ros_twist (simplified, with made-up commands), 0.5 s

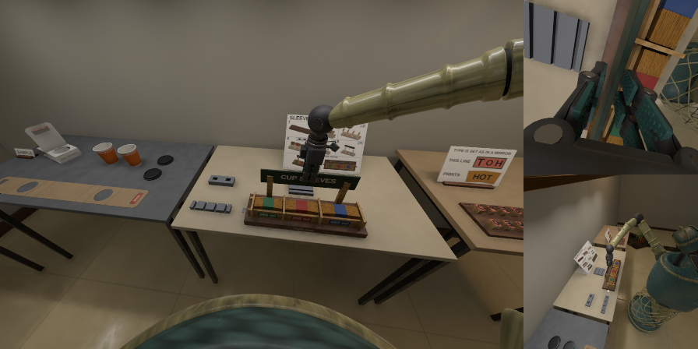R 660 -129 989, 1 0 -100, -100 3 -1, 22. Base. Camera 134 7 1444, 75 7 -66, 9 -100 0

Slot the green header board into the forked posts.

twist: {linear: {x: -0.012, y: -0.003, z: 0.123}, angular: {x: 0.00, y: -0.06, z: 0.00}}
gripper: {position: 0.062}
cmd_vel: {linear: {x: 0.000, y: 0.000}, angular: {z: 0.000}}
